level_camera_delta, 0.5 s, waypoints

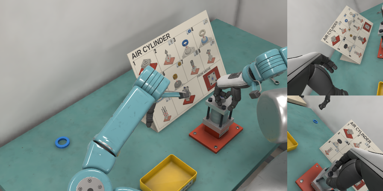R 261 835 911, 1 100 0, -80 1 60, 10, tips 15 29 124, 15 65 126, 7 44 74. L 6 773 807, 0 100 0, 27 0 -96, 63, tips 15 -8 125, 21 -86 126, 4 -86 126. Base. Camera 1005, 0 66 75, 100 0 0

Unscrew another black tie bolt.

R499500500501637501501t499499500i500501500m500500500 L500501499500500500501t500500500i500500500m500501499 B500500500
